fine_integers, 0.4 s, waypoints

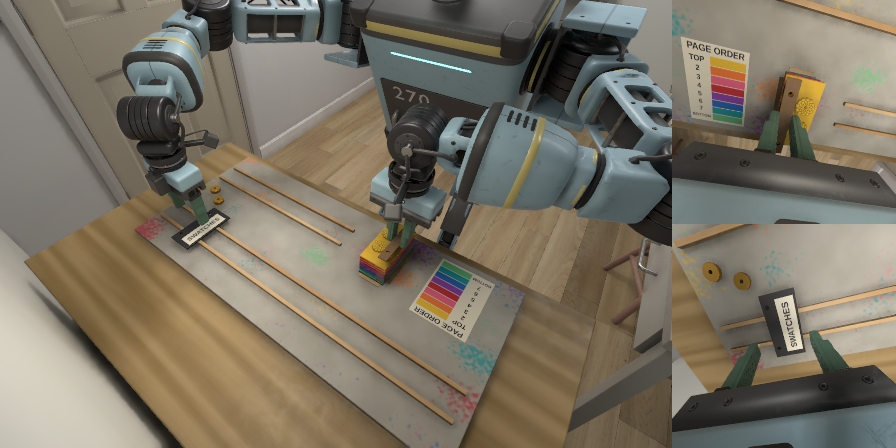R 607 -277 79, -1 -3 -100, 1 100 -3, 69. L 435 111 95, 2 -1 -100, -2 -100 1, 16. Base. Camera 833 277 561, -55 -43 -72, -60 80 -2
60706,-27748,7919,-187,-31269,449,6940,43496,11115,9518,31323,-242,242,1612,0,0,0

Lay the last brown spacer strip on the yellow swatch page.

60724,-27749,7948,37,-31267,400,6940,43454,11096,8845,31325,-152,120,1063,-8,-20,0
